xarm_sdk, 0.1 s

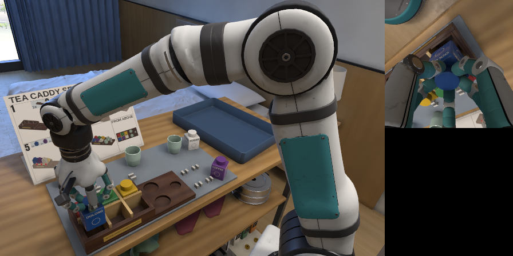R 537 134 150, 1 -6 -100, 96 -27 3, 27, tips 0 -21 146, 18 -5 144, 12 17 146, -13 19 147, -23 -7 146. Camera 89 378 651, 48 -72 -51, -80 -59 8
arm.set_servo_cartesian([536.9, 133.8, 150.3, 178.2, 3.3, 74.0])
arm.set_gripper_position(146)
arm.move_thumb(0.0, -21.2, 146.3)
arm.move_index(18.1, -5.2, 144.4)
arm.move_middle(11.6, 16.5, 145.9)
arm.move_ring(-13.4, 19.2, 146.7)
arm.move_little(-23.5, -7.1, 146.4)

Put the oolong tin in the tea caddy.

arm.set_servo_cartesian([536.8, 134.4, 138.7, 178.2, 3.3, 74.1])
arm.set_gripper_position(67)
arm.move_thumb(-0.5, 10.7, 124.3)
arm.move_index(-17.9, 3.4, 115.9)
arm.move_middle(-13.8, -14.1, 114.3)
arm.move_ring(8.6, -18.8, 112.7)
arm.move_little(17.5, 8.9, 112.4)
